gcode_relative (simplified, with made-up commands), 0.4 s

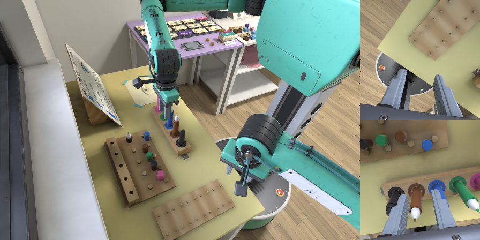R 518 -150 167, 0 0 -100, -8 -100 0, 34. L 477 189 201, -16 -8 -98, 43 -90 0, 40. Base. Camera 812 344 733, -41 -55 -72, -85 53 8

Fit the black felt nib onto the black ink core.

T1 G91 G1 X68.2 Y-31.1 Z-41.9
